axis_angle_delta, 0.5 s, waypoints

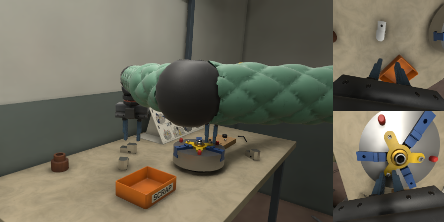R 691 49 106, 0 1 -100, 96 26 0, 20. L 850 351 150, 0 0 -100, -87 -50 0, 35. Base. Camera 208 1048 451, 57 -80 -21, -81 -59 5

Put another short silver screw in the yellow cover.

right position: 0.1 0.0 0.2; rotation: 0.00 0.00 1.00 62.2
left position: -0.1 0.0 0.0; rotation: 0.61 0.79 0.02 0.3
base: 0.0 0.0 0.1
